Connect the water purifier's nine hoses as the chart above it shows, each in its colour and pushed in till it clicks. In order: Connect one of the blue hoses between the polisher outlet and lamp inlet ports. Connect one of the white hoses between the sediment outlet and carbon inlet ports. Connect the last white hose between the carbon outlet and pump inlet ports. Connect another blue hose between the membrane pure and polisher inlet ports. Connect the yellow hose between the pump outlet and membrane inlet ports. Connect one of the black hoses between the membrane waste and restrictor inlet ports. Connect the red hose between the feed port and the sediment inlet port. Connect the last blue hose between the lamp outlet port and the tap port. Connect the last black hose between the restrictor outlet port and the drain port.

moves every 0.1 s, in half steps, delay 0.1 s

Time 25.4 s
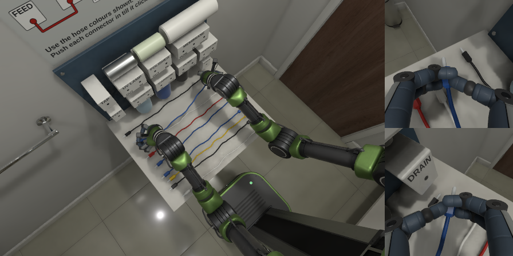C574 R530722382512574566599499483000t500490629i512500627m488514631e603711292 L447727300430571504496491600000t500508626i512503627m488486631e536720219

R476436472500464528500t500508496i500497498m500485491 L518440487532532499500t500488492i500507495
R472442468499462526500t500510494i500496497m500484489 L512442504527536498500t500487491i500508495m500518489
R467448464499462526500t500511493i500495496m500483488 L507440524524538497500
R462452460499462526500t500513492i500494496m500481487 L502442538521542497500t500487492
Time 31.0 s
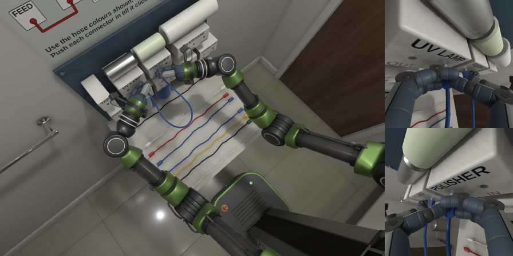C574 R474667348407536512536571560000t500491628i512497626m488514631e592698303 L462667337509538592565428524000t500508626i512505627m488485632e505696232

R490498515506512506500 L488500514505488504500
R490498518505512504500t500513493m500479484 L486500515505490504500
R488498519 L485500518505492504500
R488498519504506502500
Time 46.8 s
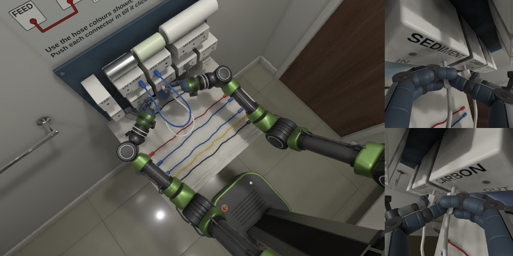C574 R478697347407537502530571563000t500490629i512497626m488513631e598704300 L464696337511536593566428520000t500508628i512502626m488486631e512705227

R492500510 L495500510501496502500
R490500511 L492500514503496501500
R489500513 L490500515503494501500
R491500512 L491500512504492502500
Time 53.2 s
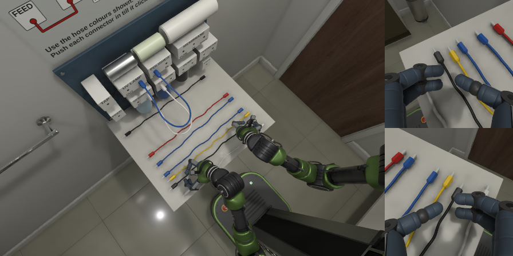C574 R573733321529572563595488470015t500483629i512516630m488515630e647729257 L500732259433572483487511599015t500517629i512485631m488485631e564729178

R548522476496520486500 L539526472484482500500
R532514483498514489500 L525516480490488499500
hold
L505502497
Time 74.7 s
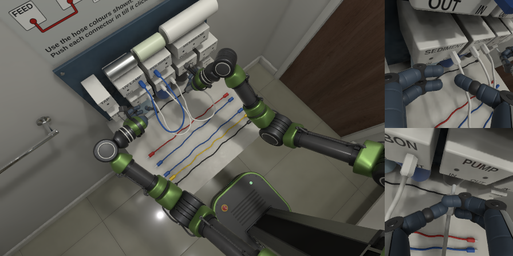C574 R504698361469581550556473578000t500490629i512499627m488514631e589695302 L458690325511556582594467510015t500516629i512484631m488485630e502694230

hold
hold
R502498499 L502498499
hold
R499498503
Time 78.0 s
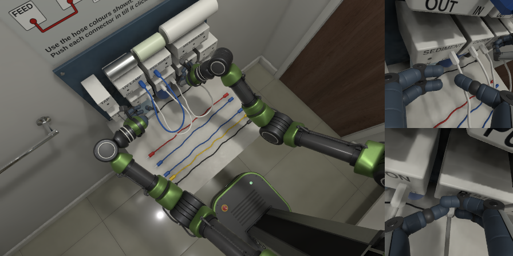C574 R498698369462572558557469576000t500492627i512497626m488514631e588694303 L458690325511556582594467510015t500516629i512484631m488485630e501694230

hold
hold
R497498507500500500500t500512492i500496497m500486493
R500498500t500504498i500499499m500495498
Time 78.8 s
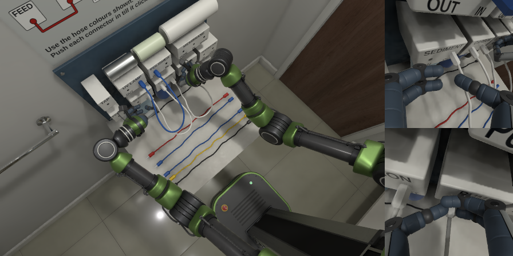C574 R497698369462571559557469576000t500490627i512498626m488517631e588694303 L458690325511556582594467510015t500516629i512484631m488485630e501694230

Rt500495502i500515503m500504500
Rt500496502i500519504
Rt500497502i500520505m500499500
Ri500517505m500495500
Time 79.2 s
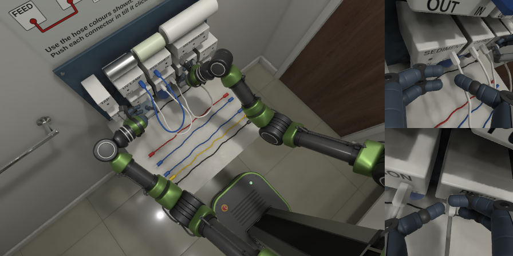C574 R498698368462571559557469576013t500485628i512510627m488520631e589695303 L458690325511556582594467510015t500516629i512484631m488485630e501694230

R509492495t500498501i500513504
R515486486
R523474472i500505502m500498499
R536464462500502500500i500495500 L502500496500496500500
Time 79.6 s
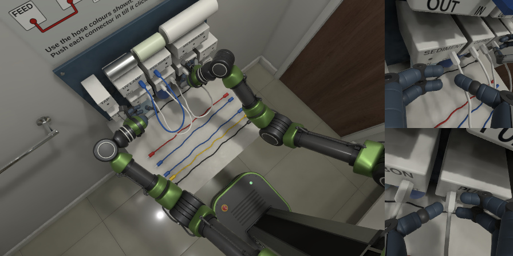C574 R499697367462571559557469576020t500483629i512525632m488516631e589696302 L458690325511556582594467510015t500516629i512484631m488485630e501694230

R555464471499512503500i500491499 L496510489495486503500
R572474492498522504500 L490522483491474505500
R580484513497528507500 L483528480488464507500
R581494526498530508500 L482532478488460507500
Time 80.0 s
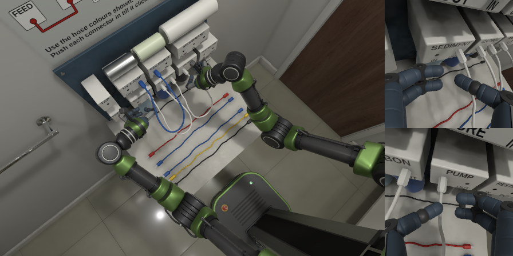C574 R507691363464571561562470572016t500483629i512518631m488515630e592700300 L457692324505559581593468518015t500516629i512484631m488485630e503697228

R580500531498532508500 L483534475486458508500
R578506533498532508500 L484536473485458507500
R574510530498534508500 L485536467485460507500
R570516528500534507500 L486536462487460505500
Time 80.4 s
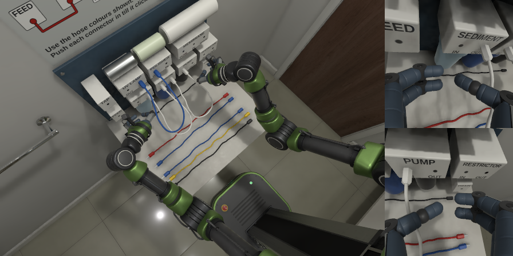C574 R523691369474570566578475557015t500483629i512516631m488515630e598705299 L452700319480566572585476546015t500516629i512484631m488485630e510705224

R566524521500534507500 L489536455487458505500
R563530516501534509500 L495538449487458505500
R559540509501534509500 L502540441487458505500
R553550503501534509500 L507542435487460505500
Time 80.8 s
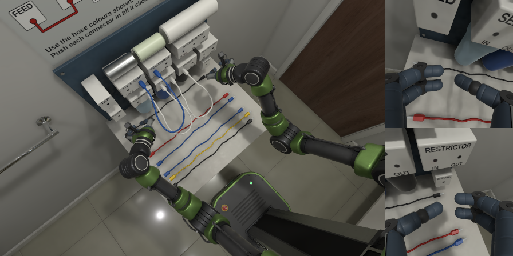C574 R535696373485570570590480539015t500483629i512516631m488515630e605710297 L450707310460571559571483568015t500516629i512484631m488485630e518712220

R548556494502534508500 L513544432485460507500
R543560486501534506500 L518546433485458507500
R539562479501534506500 L526546438485458507500
R535564472502534508500 L533544445485458507500
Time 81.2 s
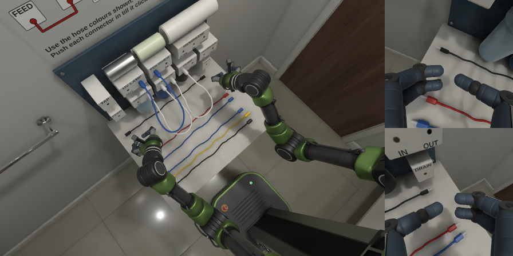C574 R544706372497569572597484519015t500483629i512516631m488515630e612717290 L451715298445573540551492585015t500516629i512484631m488485630e529719213

R530564465504532507500 L538544454485460507500
R527562460504532507500 L543544463485460507500
R521560457503532505500 L547542469484460505500
R514558457503532505500 L547540477484458505500
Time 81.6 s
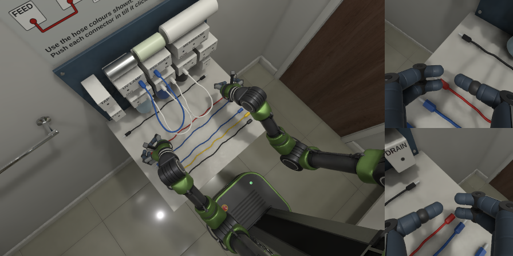C574 R549718366509568573599488499015t500483629i512516631m488515630e619722280 L458724289435574518528502596015t500516629i512484631m488485630e540724208

R505554457503532505500 L546538484484458505500
R499550459501532506500 L547538488484460505500
R492548460500532504500 L547534493484460505500
R489546462500532504500 L546532496483460503500
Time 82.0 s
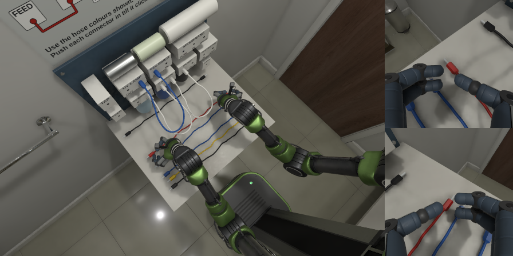C574 R550728359521568571597492479015t500483629i512516631m488515630e622725274 L466731286432573494503512599015t500516629i512484631m488485630e547726207

R487540466500530504500 L543526498485464502500
R485534472500526504500 L537522499488468503500
R489524478499522503500 L528516500491476501500
R492518484499516503500 L522512501493482500500
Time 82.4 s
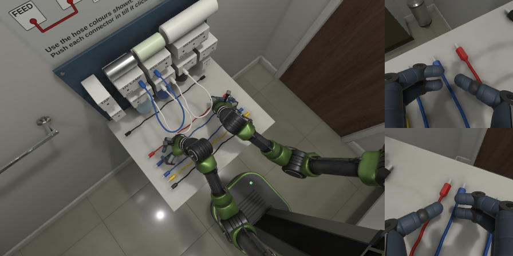C574 R548735353532568566592494461015t500483629i512516631m488515630e619724272 L473736285434570472481520596015t500516629i512484631m488485630e549725211

L513506499496490500500
hold
L502498499
hold
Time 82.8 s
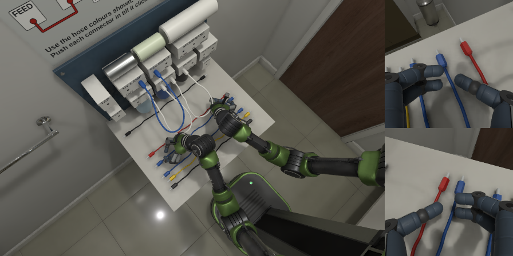C574 R547737352535569564590495457015t500483629i512516631m488515630e618724272 L475737285436569467475523594015t500516629i512484631m488485630e549725213

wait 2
L502498499
hold
L501498497
R508502505498500497500 L493502492500498500500
R516506511495500491500 L485506486500496500500
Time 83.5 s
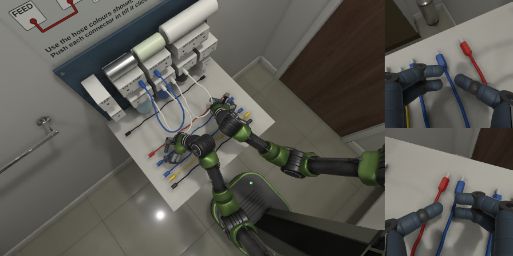C574 R547737352535569564590495457015t500483629i512516631m488515630e618724272 L475737285436569467475523594015t500516629i512484631m488485630e549725213

R526510520490500487500 L475514478500494500500
R534516526488498484500 L469520472502494499500
R537524527488498484500 L471526471
R534530526489498486500 L475528473500496500500
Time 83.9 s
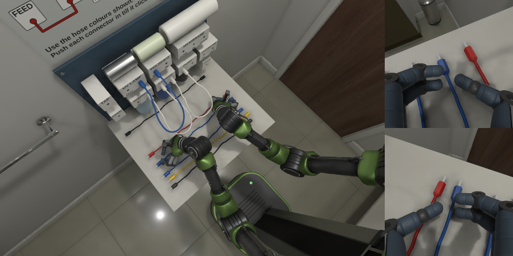C574 R550739354538569561590488457015t500483629i512516631m488515630e617723273 L472739282437569465473523594015t500516629i512484631m488485630e548725212

R525528518492500491500 L484526481
R515522510 L491518489
R507514503499500498500 L498512497
R504512500 L499510498
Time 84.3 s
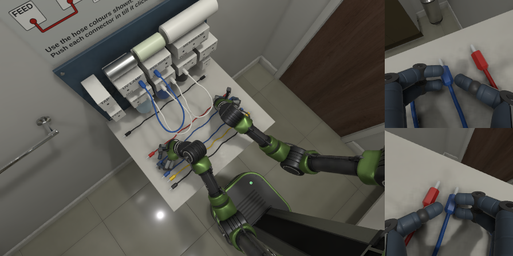C574 R555744358543570557589478459015t500483629i512516631m488515630e618723275 L468744278438570464471523593015t500516629i512484631m488485630e548726210

hold
R502504499 L502504499
Lm500500501
Rt500504501i500495500m500496501 Lt500496500i500504500m500503501
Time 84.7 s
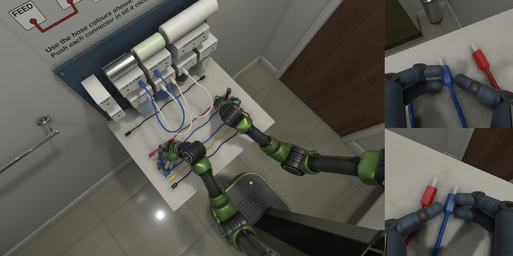C574 R556746358544569557589478459015t500483629i512516631m488515630e618723275 L467745278438570464471522593015t500516629i512484631m488484630e548726209

Lt500495500i500505500m500504501
Rt500505500i500495499 Lt500495500i500505500
Rt500500499i500494500m500500499 Lt500501500i500505500m500499500
Rm500500499 L500504500i500505500m500499500
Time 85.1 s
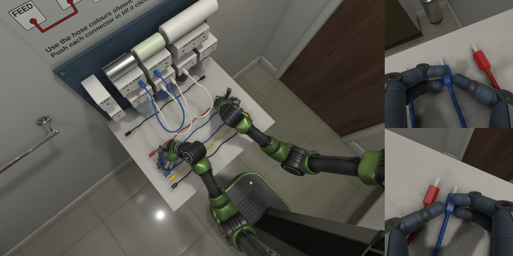C574 R556745358544570557589478459009t500486630i512512631m488514631e618723275 L467745278438570464471523593009t500513630i512489631m488485631e548726209

Ri500495500 Li500505500
Ri500495500 Li500505500
Ri500495500 Li500504501
Ri500495500 Lt500492496i500503498m500505498
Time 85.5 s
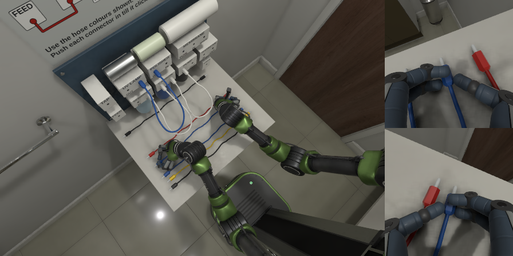C574 R556745359544569557589478459008t500486629i512506630m488514630e618723275 L467745278438570464471522593009t500515630i512494630m488484630e548726210

Ri500496501 Lt500485490i500507495m500511495
Ri500496501 Lt500481486i500511492m500515492
Rt500503498i500499499m500497499 Lt500486489i500509494
Rt500511494i500494496m500492496 Lt500488493m500517492
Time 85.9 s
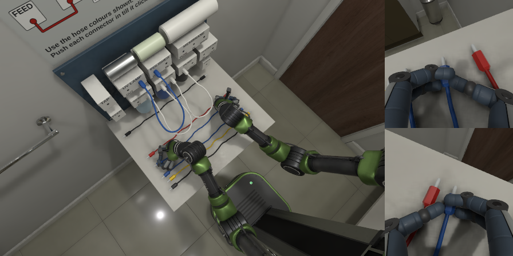C574 R556745359544569557588478459006t500485629i512502630m488514630e618723275 L467745278438570464471523593000t500507625i512500625m488485630e548726210

Rt500517488i500490492m500487493 Lt500490495i500505498m500517491
Rt500516489i500489493m500486493 Lm500518491
Rm500485493 Lm500518490
hold
